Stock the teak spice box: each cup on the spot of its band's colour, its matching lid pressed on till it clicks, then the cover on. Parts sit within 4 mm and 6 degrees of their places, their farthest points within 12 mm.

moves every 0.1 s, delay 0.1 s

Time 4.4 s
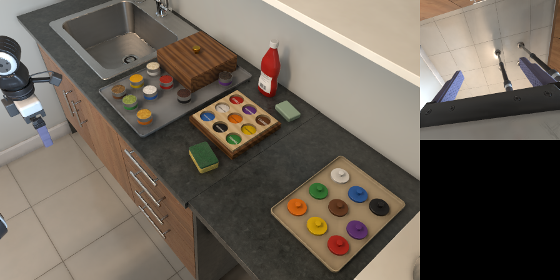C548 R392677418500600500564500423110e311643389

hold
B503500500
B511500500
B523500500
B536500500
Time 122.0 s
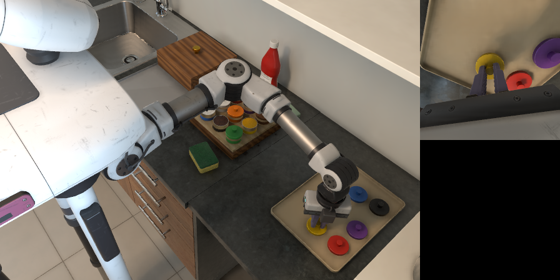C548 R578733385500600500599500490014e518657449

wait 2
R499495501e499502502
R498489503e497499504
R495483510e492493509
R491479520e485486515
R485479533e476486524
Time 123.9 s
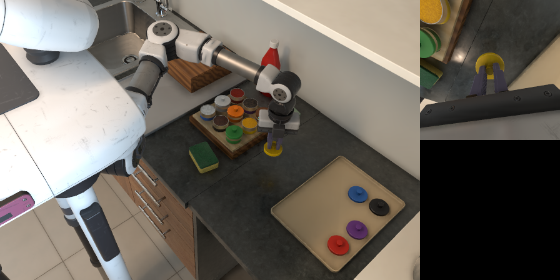C548 R548714445500600499599500490014e463648481

R476497550
R478498547
R480500542
R485501531
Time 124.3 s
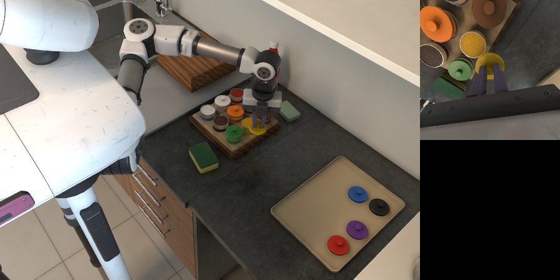C548 R538712465500600499599500490014e449649483

R490501521
R496500510
R499500503
hold
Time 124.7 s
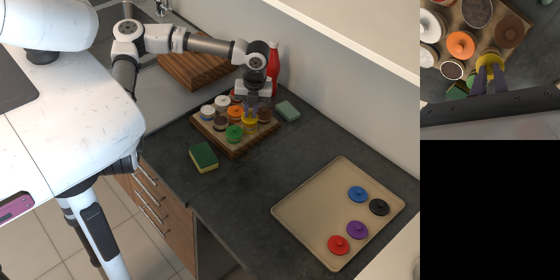C548 R535713472500600500599500490014e446649483

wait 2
R501505499
R501509498
R501511498
R501509499
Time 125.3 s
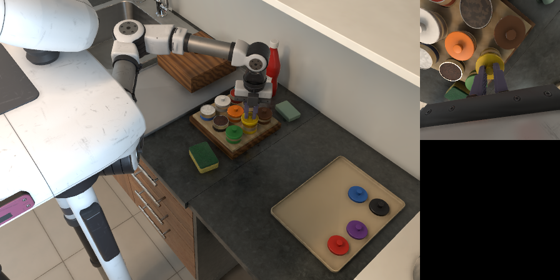C548 R535715471500600500599500490014e446650483

R501508500
R500507500
R500508500
R500509500
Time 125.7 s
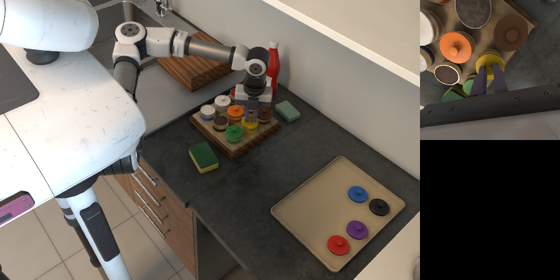C548 R535718471500600500599500490014e446652483

R500510500
R500514500
R500515500
R500517500
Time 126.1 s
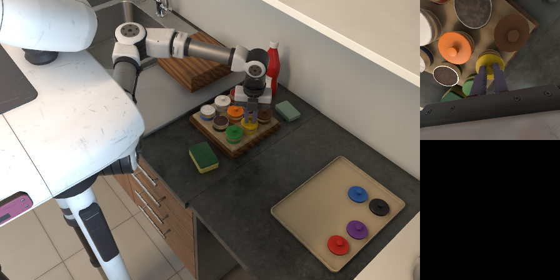C548 R535719471500600500599500490014e447652483

R500518500
R500517500
R500511500
R500505500
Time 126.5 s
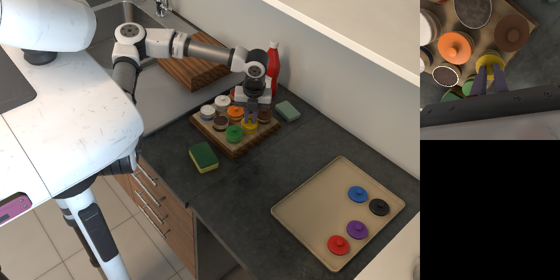C548 R535719471501600500599499490014e447652483

R500500500
R500496500
R500495500
hold
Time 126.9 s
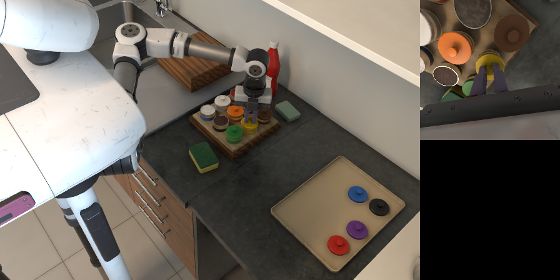C548 R535718471500600500599500490014e446652483

hold
hold
R500502500
R500504500500500500520
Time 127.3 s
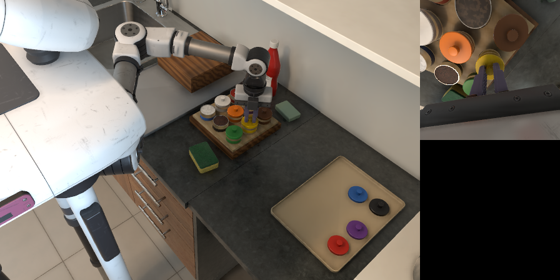C548 R535718471500600500599500490014e446651483

hold
R500502500
hold
hold
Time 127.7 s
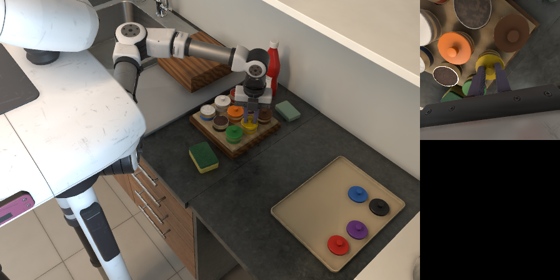C548 R535719471500600500599500490034e447652483

hold
R500499500
R500494500
R500488500
R501479499
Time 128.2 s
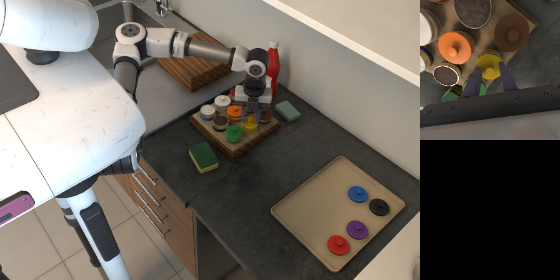C548 R535717471500600500599500490034e446651483

R505472496
R514474489
R523481482
R533493475
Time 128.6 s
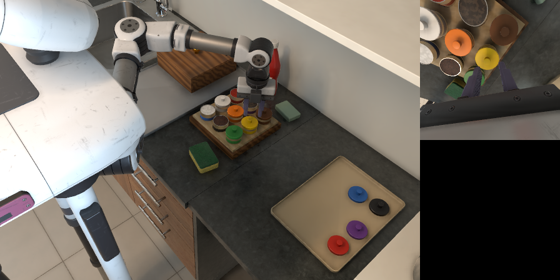C548 R539708469500600500600500490034e452646482

R539501469
R543506466
R544508466
R544509466
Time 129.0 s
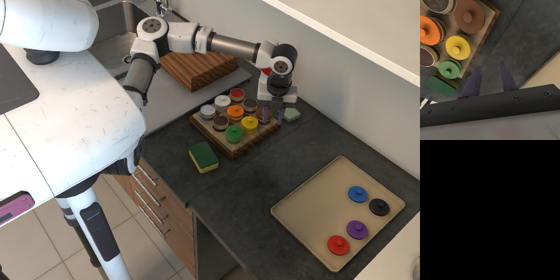C548 R555708456500600500599500490034e471646479

R543510466
R543511466
R543511466
R543512466
